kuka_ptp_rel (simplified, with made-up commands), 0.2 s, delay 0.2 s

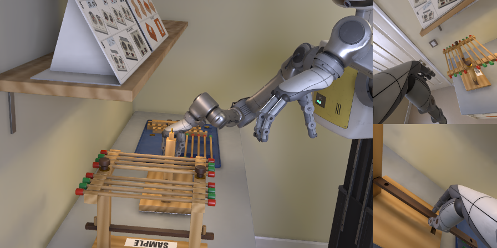R joints 21 39 -37 119 10 -91 66, 589 -263 122, 1 0 -100, 95 -30 1, 4, tips 16 36 134, 17 65 136, 7 48 68, -11 47 60. L joints 22 85 8 130 79 -89 46, 519 431 460, 0 0 -100, -100 0 0, 104, tips 9 10 133, 25 -112 135, 6 -113 135, -11 -113 131. Torso joints 893. Base. Camera 975 1227 755, -27 -91 -31, -96 26 6

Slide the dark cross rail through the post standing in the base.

R: PTP_REL {A1 0.23, A2 -0.47, A3 -0.28, A4 -0.28, A5 -0.32, A6 -0.17, A7 0.09}
R: GRIP(0.0)
L: PTP_REL {A1 -0.23, A2 -0.07, A3 0.13, A4 0.08, A5 -0.10, A6 0.04, A7 -0.01}
SET_torso({t1 0.9})
